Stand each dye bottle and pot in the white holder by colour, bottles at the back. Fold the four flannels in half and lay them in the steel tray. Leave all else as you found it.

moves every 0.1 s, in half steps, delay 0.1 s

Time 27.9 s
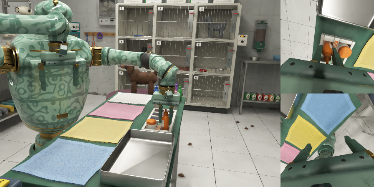C514 R427553469500600501426500433110e359501448 L530597502500600500403500523031e513536572

L498498501
hold
L500498500
hold
hold
hold
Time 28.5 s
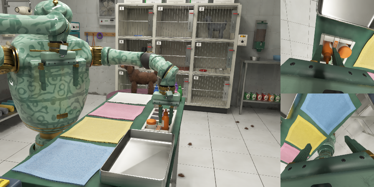C514 R427553469500600501426500433110e359501448 L530597502500600500403500523031e513536572

L499498503500500500512
hold
hold
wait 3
L498478501
L498452501
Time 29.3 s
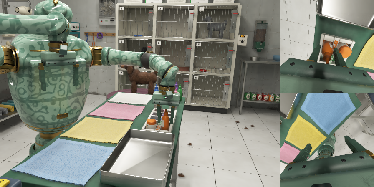C514 R427553469500600501426500433110e359501448 L530596502500600500403500523043e513535572

L498430501
L499418507501500502503
L499418527
L499428554500500500503
L500454580
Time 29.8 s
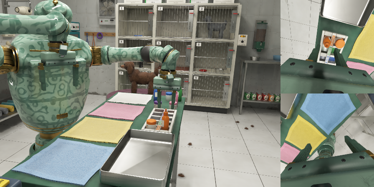C514 R427553469500600501426500433110e359501448 L530578504500600500403500523046e513527574

L499482598
L499498606
L499500606503500501503
L499500606
L499500606
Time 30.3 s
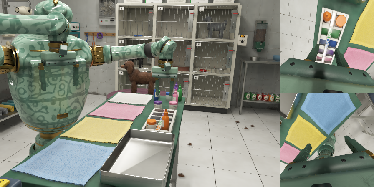C514 R427553469500600501426500433110e359501448 L529572529500600499403500523051e516525600

L499500606
L498500609501500502504
L497500607
L499500606
L499500606
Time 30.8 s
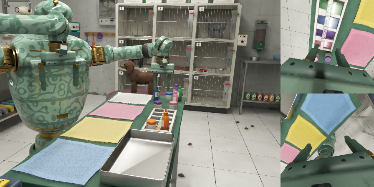C514 R427553469500600501426500433110e359501448 L529572561500600499403500523055e509529632

L499500606502500499504
L499500606
L499500606
L499500606
L498500605501500502503e442528560
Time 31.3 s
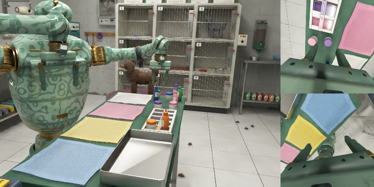C514 R427553469500600501426500433110e359501448 L528572586500600499403501523059e498535649

L499500606
L499502606e435510550
L499502606e431496550
L501502606502500499503e435490541
L503506605e437498536
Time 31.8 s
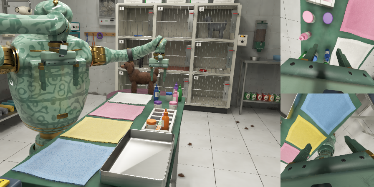C514 R427553469500600501426500433110e359501448 L528572615499600499403500523062e480539664

L506512603e445500528
L508518602e454510519
L511520599e462524513
L511520590
L508518578
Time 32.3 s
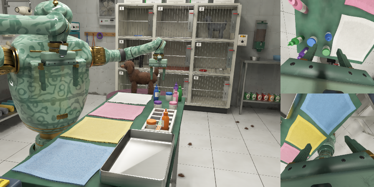C514 R427553469500600501426500433110e359502448 L529575643499600499403499523065e467541671

L505514562
L505510544
L504504522
L501500506
hold
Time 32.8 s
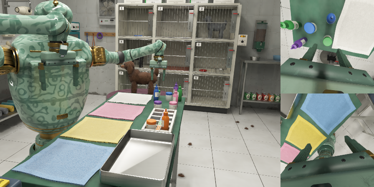C514 R427553469500600501426500433110e359501448 L531579657499600499403499523065e464544672

hold
L500500500
hold
L500500500
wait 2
L499514498
L497530499501498497500e495530498
Re500498500 L496548502e491544495
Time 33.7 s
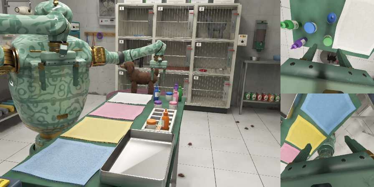C514 R427553469500600501426500433110e359501448 L531581657499600500403499523065e463548672

L496560502499500498496e492546493
L498566501e489546492
L499562498e490548489
L498548501502500499500
L498532501
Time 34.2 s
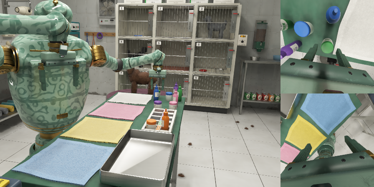C514 R427553469500600501426500433110e359501448 L530596657500600500403500523061e461558670

L500516500
hold
hold
L498498501
hold
